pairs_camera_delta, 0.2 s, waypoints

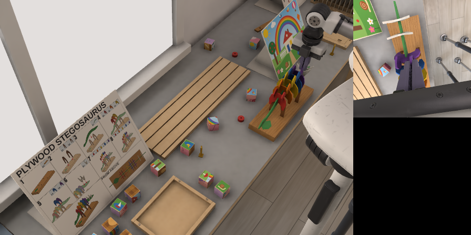R 468 -189 1536, 1 65 76, 79 46 -41, 3. Base. Camera 1232, -1 -66 -75

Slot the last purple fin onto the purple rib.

position x=+0 y=+4 z=+5 grip=-3 | base forward=+0 left=+0 turn_left=+0.0
